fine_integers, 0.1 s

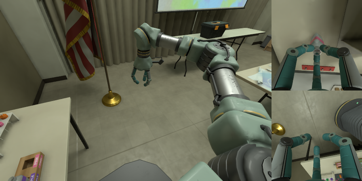R 533 -351 283, 0 0 -100, -54 84 0, 35, tips 0 -26 146, 22 13 146, -22 13 146. L 138 744 114, -1 0 -100, 43 -90 0, 16, tips 0 17 145, 14 -8 145, -13 -8 145. Base. Camera 97 -43 661, 66 -40 -64, -52 -86 0
53251,-35112,28291,8794,-30144,74,3543,0,-2615,14606,2229,1287,14627,-2187,1261,14604,13811,74435,11361,-30654,-6846,90,1639,0,1739,14508,1382,-777,14498,-1335,-755,14504,0,0,0

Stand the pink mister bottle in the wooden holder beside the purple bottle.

53225,-35112,28540,8793,-30144,77,3545,0,-2625,14605,2301,1330,14626,-2258,1304,14602,13804,74456,11641,-30658,-6843,104,167,0,1093,14218,491,-355,14086,-401,-248,14014,5,-19,-2
